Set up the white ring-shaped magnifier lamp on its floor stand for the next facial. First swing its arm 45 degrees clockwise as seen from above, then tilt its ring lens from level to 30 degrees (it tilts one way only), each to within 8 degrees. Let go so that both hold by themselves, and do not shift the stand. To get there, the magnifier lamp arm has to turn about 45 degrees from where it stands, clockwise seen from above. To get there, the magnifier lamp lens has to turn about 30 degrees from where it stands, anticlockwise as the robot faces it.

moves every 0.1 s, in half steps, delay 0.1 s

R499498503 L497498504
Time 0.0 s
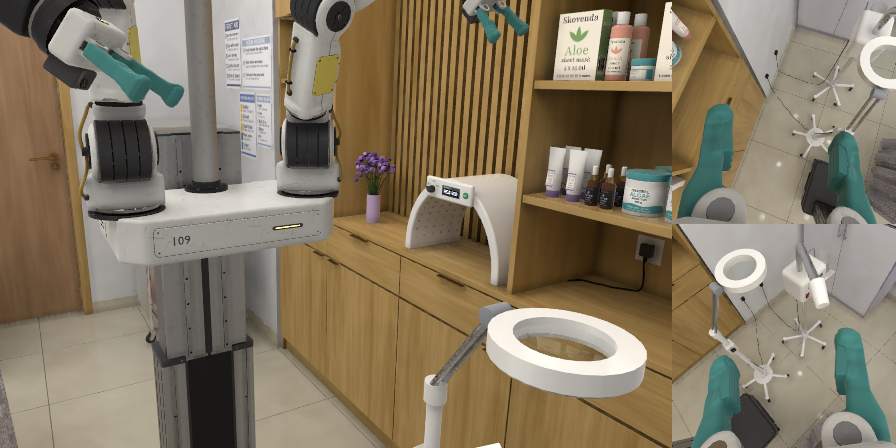C514 R459501384581557489493491401072e413460468 L582476514551576459423520440072e495466495

R510500506504502500500
R528502511513504503500
R551510517522508504500
R570520523530512505500
R580530525532516506500
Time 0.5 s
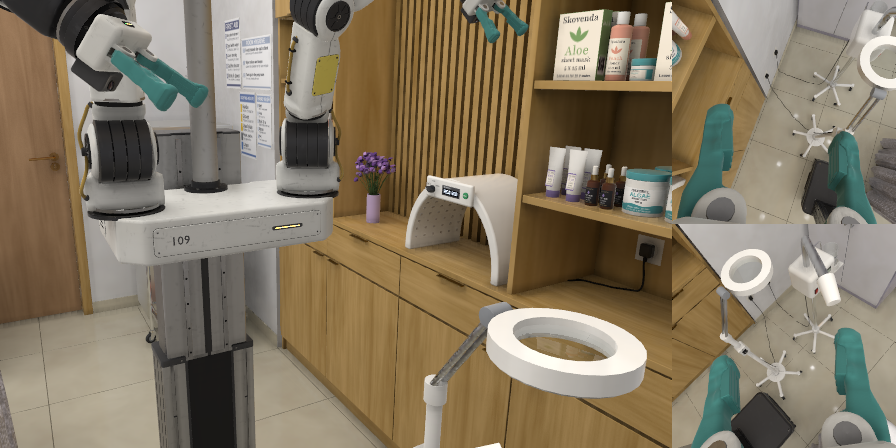C514 R467503386580560492488502401072e414460468 L582475514551576459423520440072e495466495

R578536525533518508500
R575544525533518508500
R573548524532518506500
R573550524532520506500 L496498502
R570552523532520506500
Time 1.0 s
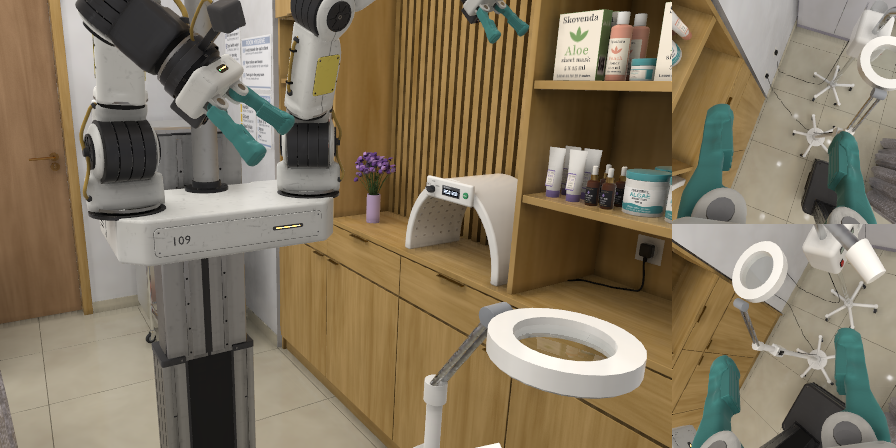C514 R488514392575566499472530409072e420461464 L582476514551576460423520440072e495466495

R570556523532522506500
R567558522530522505500
R567560522530524505500
R566560520530524505500
R566562520530526505500
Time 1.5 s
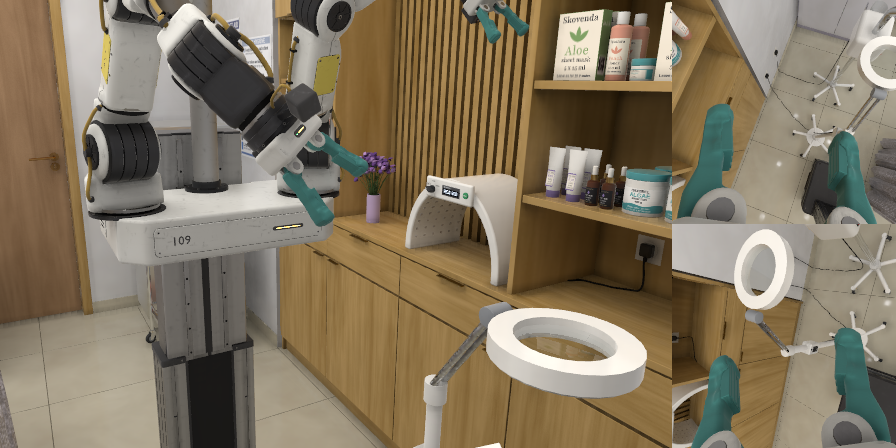C514 R507530397572570504454552429072e429465458 L582476514551576459423520440072e495466495

R565564521529526503500
R565564521529526503500
R563564517526526503500
R565566517526528503500
R565566517526528503500
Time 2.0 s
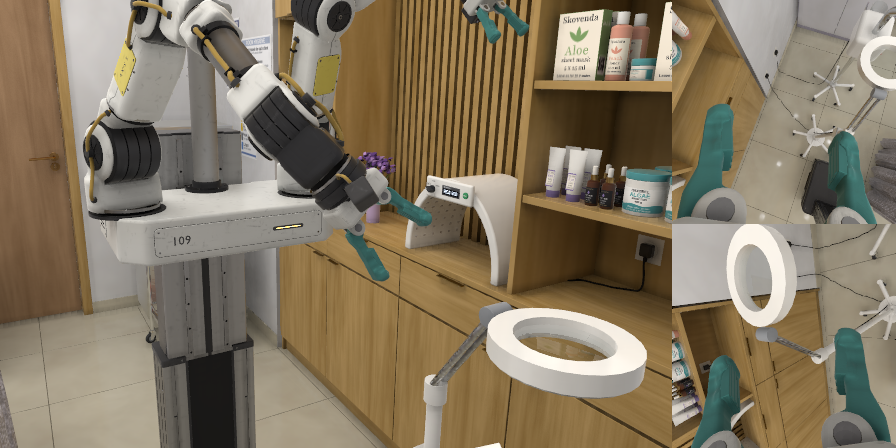C514 R525547402570571507438565456072e442473453 L583476514551576459423520440072e495466495

R563568517526528503500
R562568516525530501500
R558562513522526500500
R550554510519520502500
R539544507512514501500
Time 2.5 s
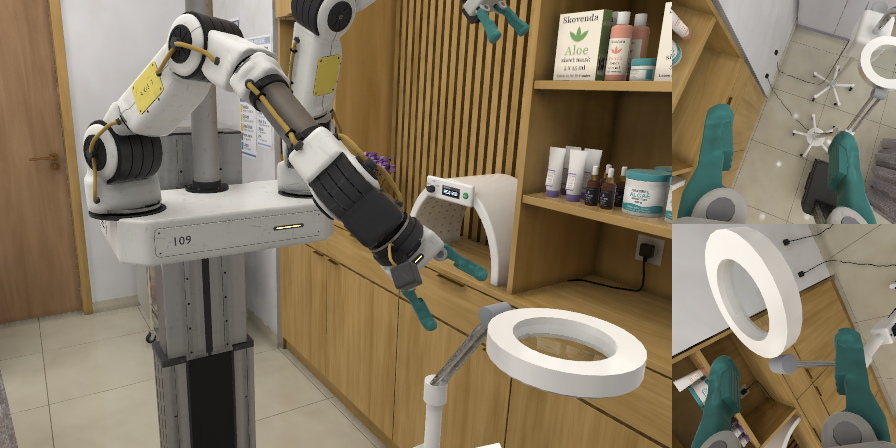C514 R542565406570571507430570488072e455486449 L583476514551576459423520440072e495466495

R530534505
R517520503501502497500
R504508500
hold
R496498500
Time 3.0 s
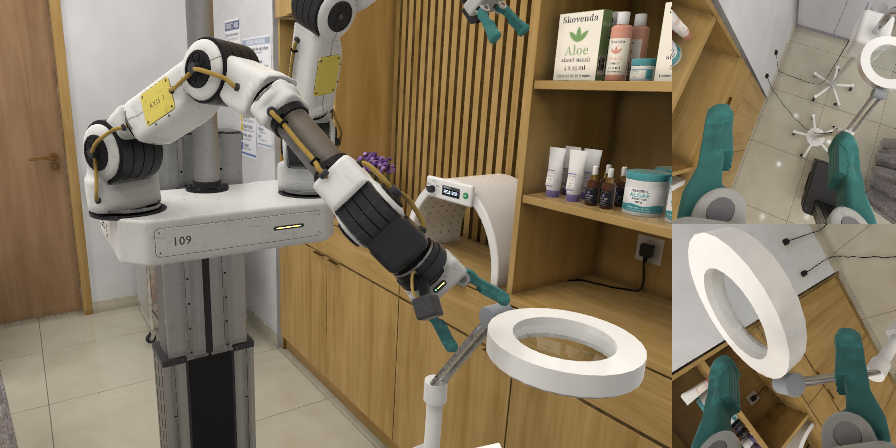C514 R548571406570571506430571494072e460495448 L583476514551576459423520440072e495466495

hold
hold
hold
R494496501
hold
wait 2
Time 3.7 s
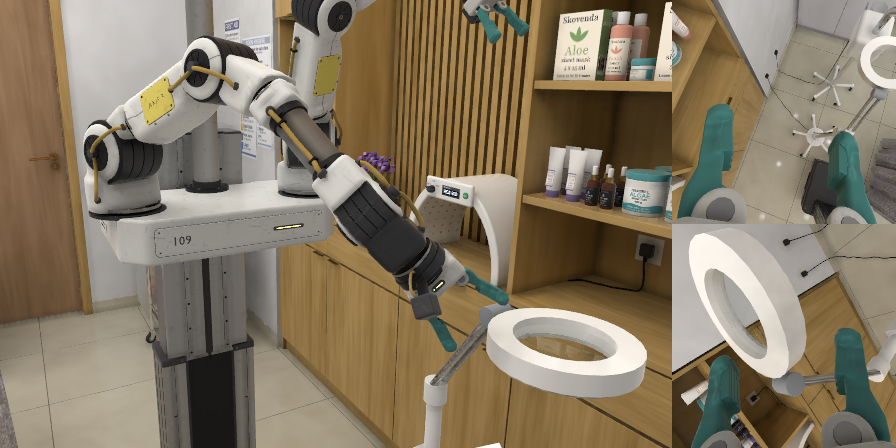C514 R547571406570571506430571494072e460494448 L583476514551576459423520440072e495466495

R514514502
R535532502
R542540503
R538536505
R529526503
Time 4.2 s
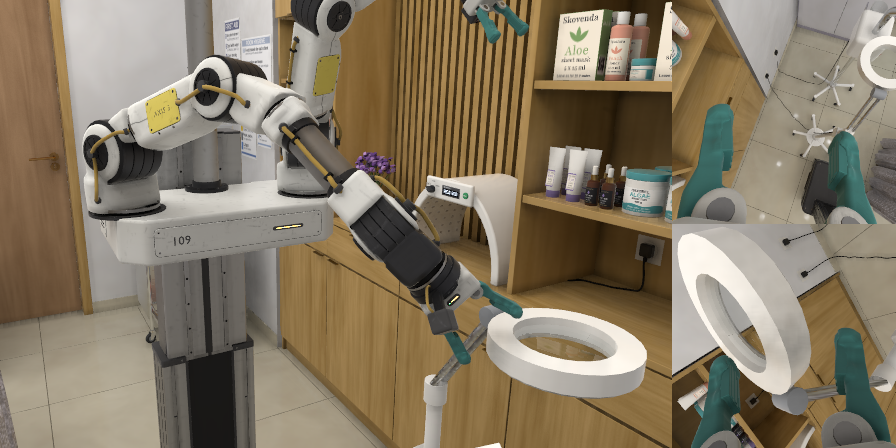C514 R553576406570571507429571494072e464502448 L583476514551576459423520440072e495466495

R517518503
R506508504
hold
hold
hold
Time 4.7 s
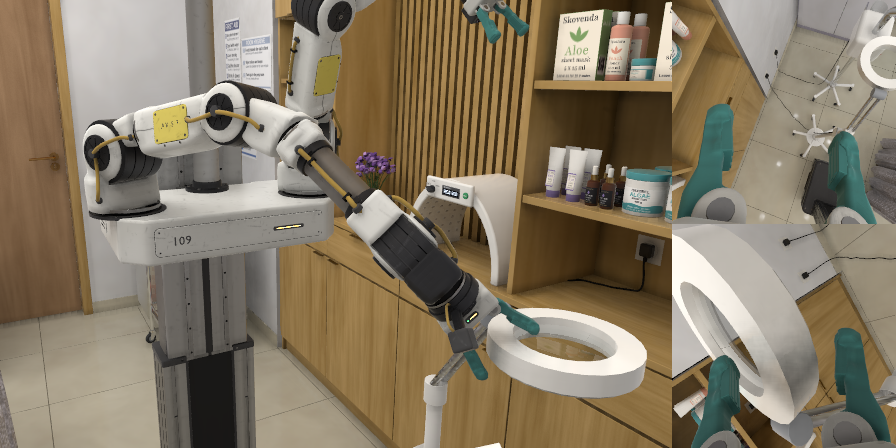C514 R558581407570571506430571494072e466509448 L582476514551576459423520440072e495466495

R496498502500500500460
R496498500500500500460
R496498500500500500460
hold
R496498502500500500460
R496496502500500500460
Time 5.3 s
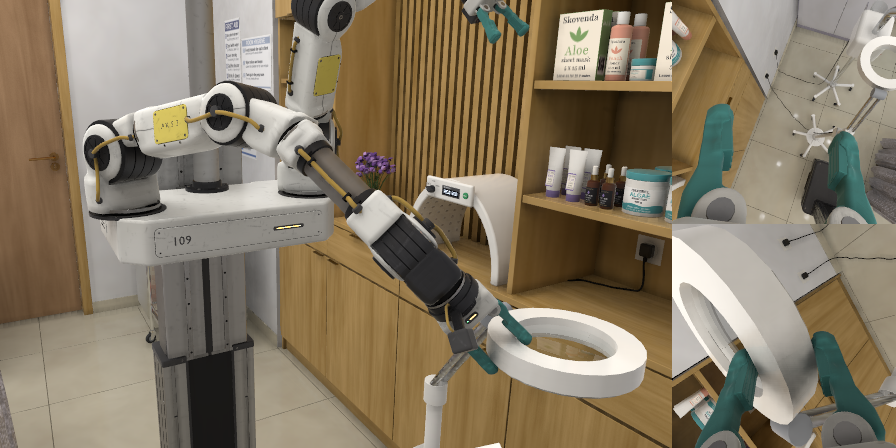C514 R558581407570571506429571494041e466509448 L583476514551576459423520440072e495466495

R496496500500502500500
R483496497500508500500
R468496494500518500500
R447496493502528499500
R434496493502534499500
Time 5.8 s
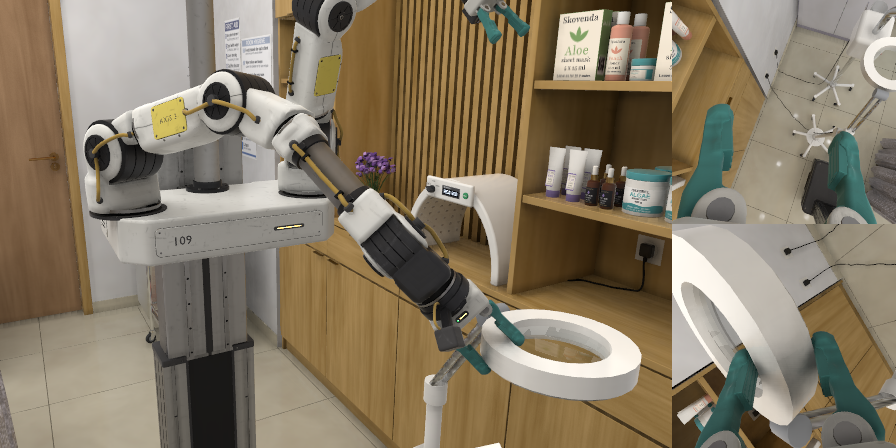C514 R555581406571570500430571498040e465505448 L583476515551576459423520440072e495466495

R428496496504536500500
R428494500505536502500
R428496508505538502500
R424498514505538504500
R422500519505538504500
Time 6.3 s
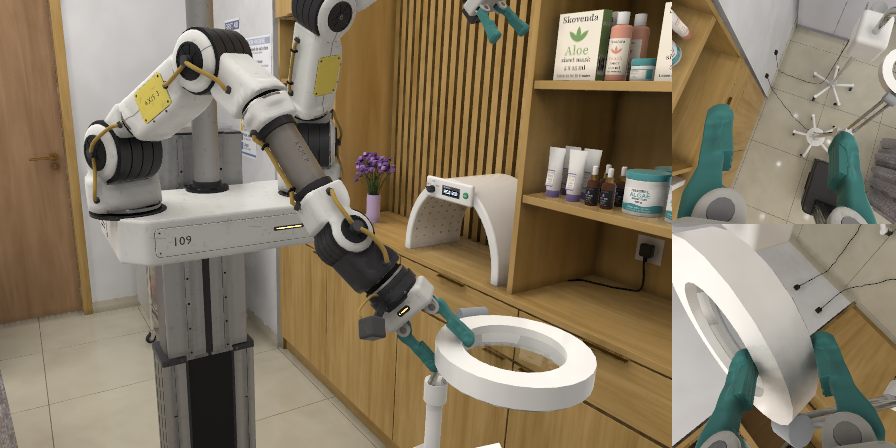C514 R538581406569569478434573519040e457491448 L583476514551576459423520440072e495466496

R427500524505536504500
R430500526505536504500
R436500528505534504500
R447500527505530504500
R459500521505522502500
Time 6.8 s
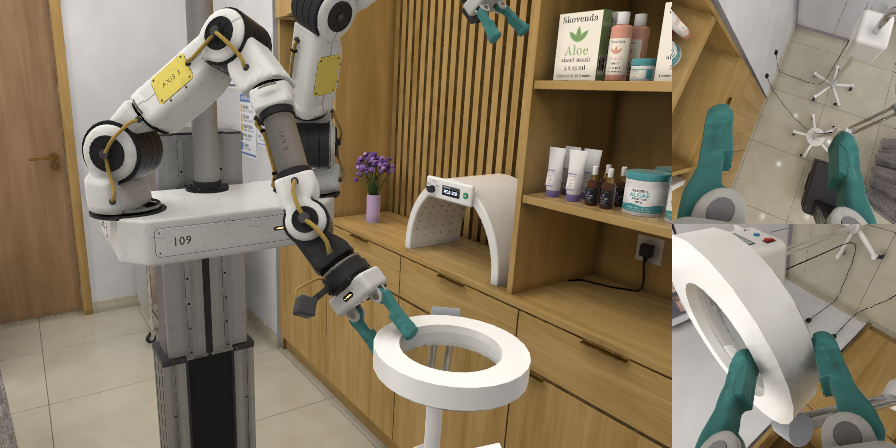C514 R521581411558569457444572540041e461483470 L583476514551576459423520440072e495466495

R478500514505512502500
hold
hold
hold
R496502502
Re487488471
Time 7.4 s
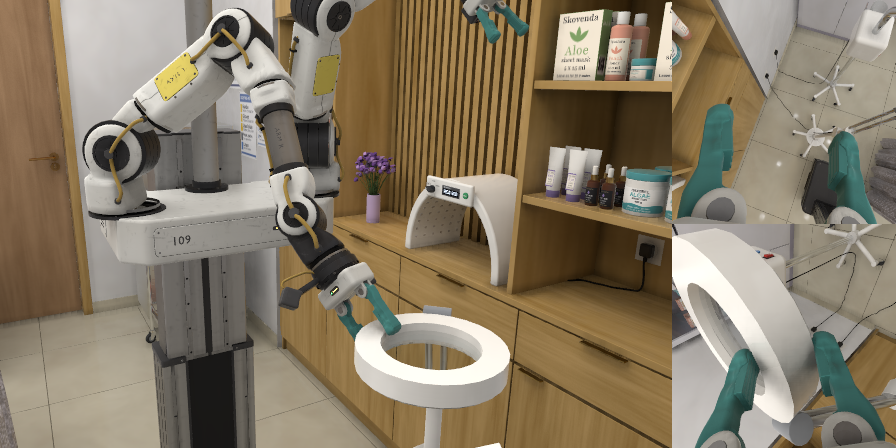C514 R518581413555569453447573543041e462483477 L582476514551576459423520440072e495466495

Re479484455
Re475482447
Re474484448
Re474488448
R496498502502500504500e482492469
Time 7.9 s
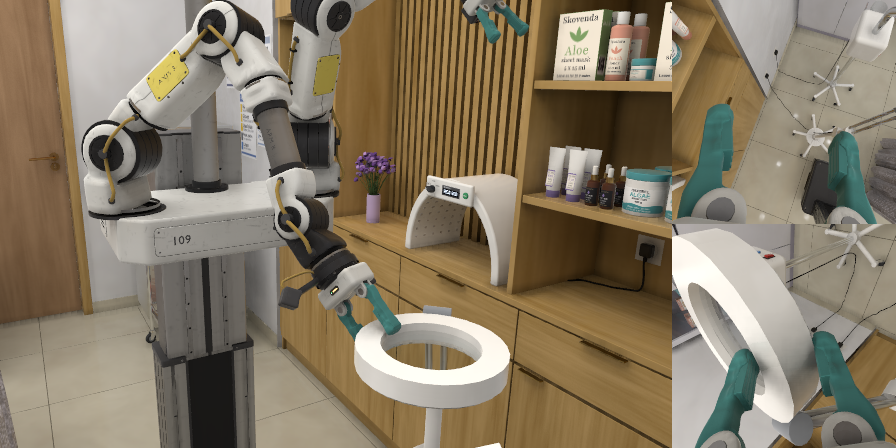C514 R518581413555569453447573543041e458480470 L582476515551576459423520440072e495466495

R496492502492500506500e499496507
R496482502480500510500e515502546
R499472503471502510500e521506572
R499462503465500511500
R498456505461498511500
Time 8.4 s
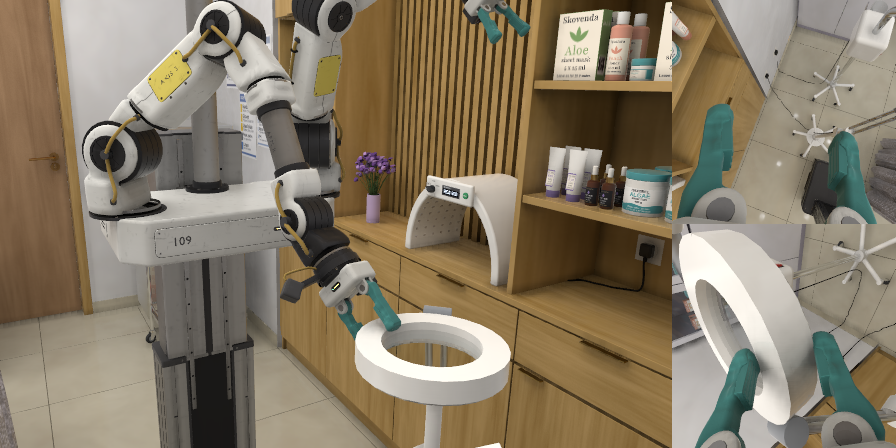C514 R518579413551565444443575535040e460480474 L583476514551576460423520440072e495466495

R500456509461498511500
R499456512461498511500
R502460513464500509500
R502466513470500506500
R503472510479498504500
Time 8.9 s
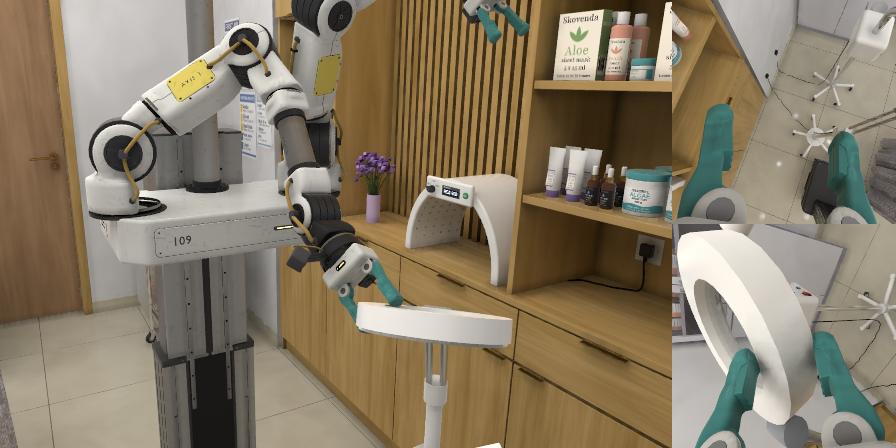C514 R518572415546548425436576509040e464488496 L583476514551576460423520440072e495466495

hold
hold
hold
R502486504497500499532
hold
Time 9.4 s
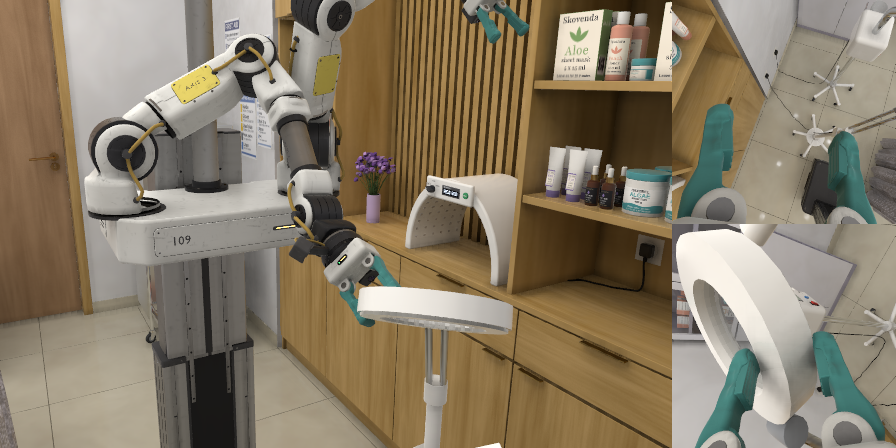C514 R518570416545543421434575503040e464491501 L583476514551576460423520440072e495466495

hold
hold
hold
hold
hold
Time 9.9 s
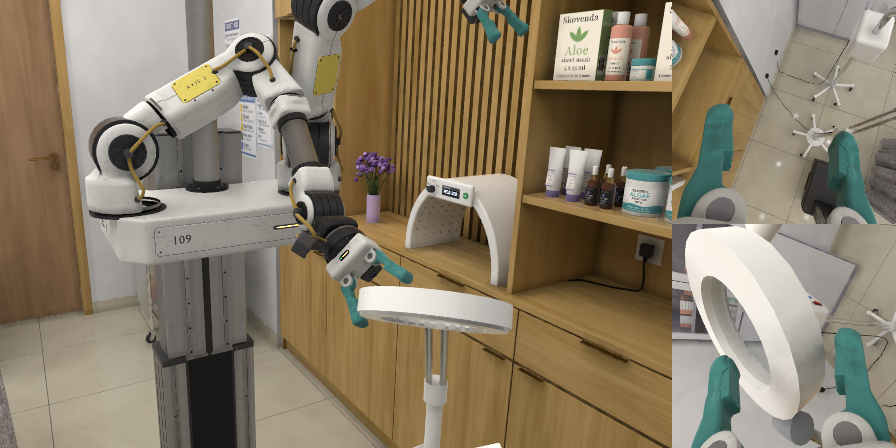C514 R519568416545542421434575502072e464490502 L583476515551576459423520440072e495466495

hold
hold
Re497488481
Re495480469
R490492512
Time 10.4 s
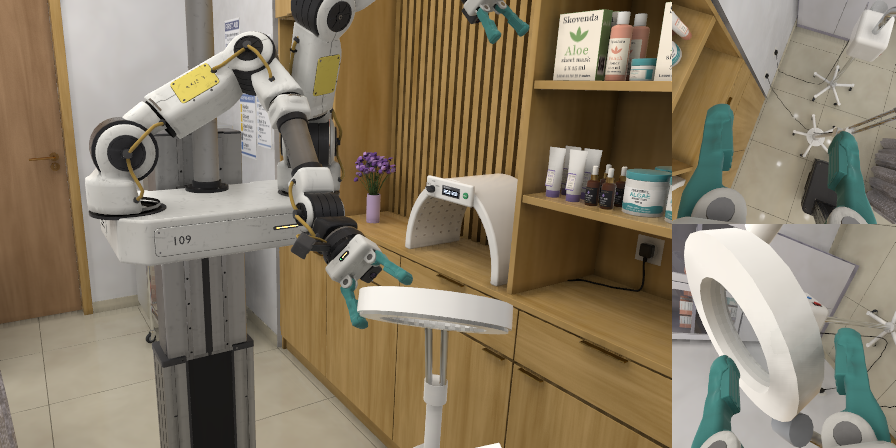C514 R518569416545542421434575502072e464490501 L583476514551576459423520440072e495466495

R481484528503500501500
R471474544509500504500
R464466557516500510500e443444516
R463462559522500511500
R463462559525500514500e424438501
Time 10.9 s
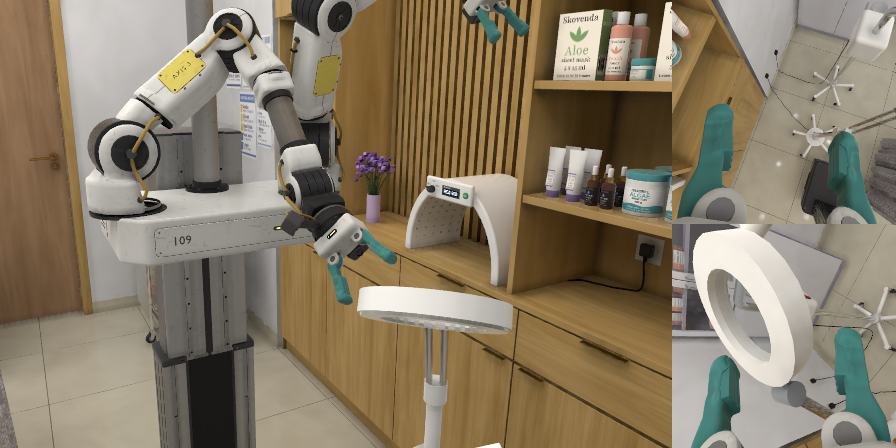C514 R513563426543550425431572508072e455480501 L583476515551576459423520440072e495466495

R469466549522500513500e430444482
R476478537519500511500e440446439
R486484521e457460428
R492488506504502503500
hold
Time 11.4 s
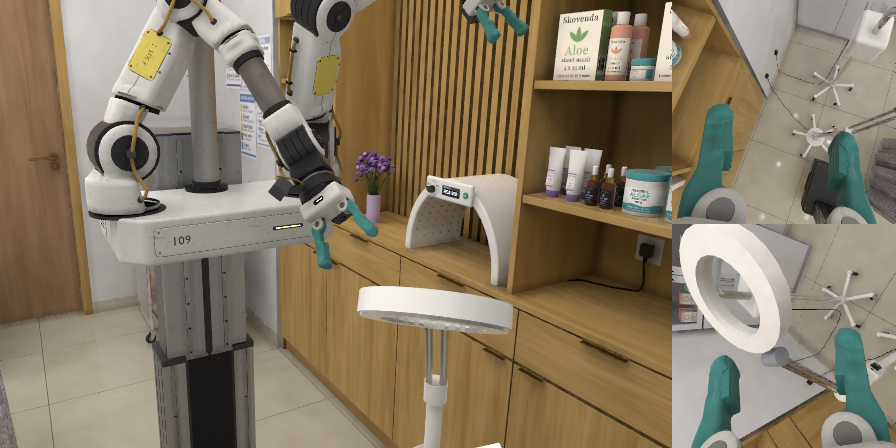C514 R507556436539564433425564518072e439466493 L582476514551576459423520440072e495466495

hold
hold
hold
hold
hold
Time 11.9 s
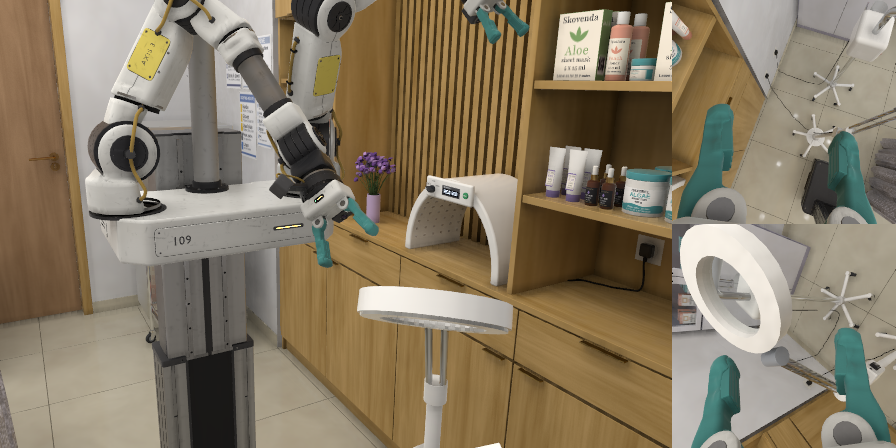C514 R507556436538564433425564518072e438465491 L583476515551576459423520440072e495466495

R497498499
hold
hold
hold
hold
hold
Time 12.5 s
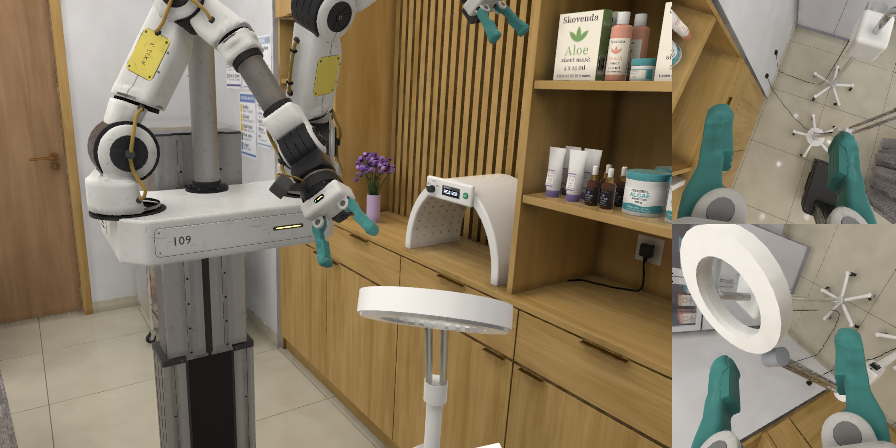C514 R507556436538564433425564518072e438465491 L583476515551576459423520440072e495466495

hold
hold
hold
hold
hold
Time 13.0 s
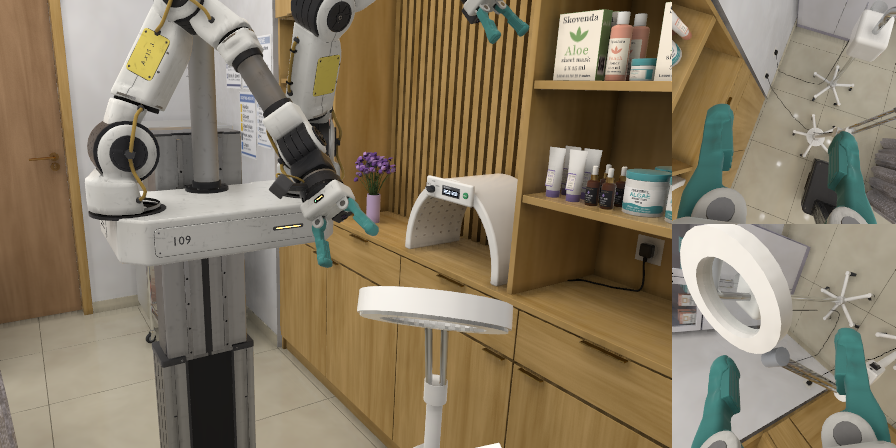C514 R507556436538564433425564518072e438465491 L583476514551576459423520440072e495466495

done
